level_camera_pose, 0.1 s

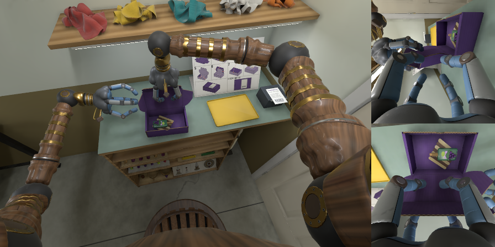R -92 607 560, -2 99 12, -80 -9 59, 56, tips 0 -38 178, 35 0 178, 0 38 178, -35 0 178. L -254 632 532, 96 25 14, -8 71 -70, 59, tips 0 39 179, 43 -1 179, 0 -39 179, -40 0 178. Base. Head -7 57. Camera 1645, 0 84 54, 100 0 0
R477652390498599512420491559056t500500500i500500500m500500500r500500500 L437658383596525514492571430059t500500500i500500500m500500500r500500500 B500500500 E500500

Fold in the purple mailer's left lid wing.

R477647389495594535420475555058t500499500i503500500m500500501r497500500 L432652377590540518481572434050t500495500i502501499m500504500r504499500
